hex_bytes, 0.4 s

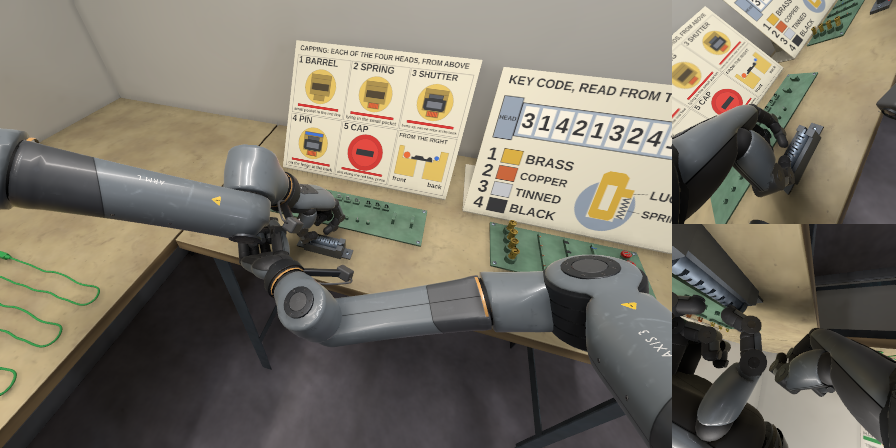R -142 405 415, -29 -46 84, -59 78 22, 0, tips 38 63 102, 25 42 64, 6 40 65, -13 37 59. L -33 472 426, 0 100 0, -74 0 -67, 3, tips 17 -32 109, 25 -59 109, 6 -44 72, -13 -40 64. Base. Head 6 46. Camera 1323, 0 72 69, 100 0 0

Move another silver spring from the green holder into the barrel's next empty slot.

800800800800800800FFF8008008008008008008008008008008008008017F17C2800800800F0A8008008008008008008008028118027FF80F800800800800800
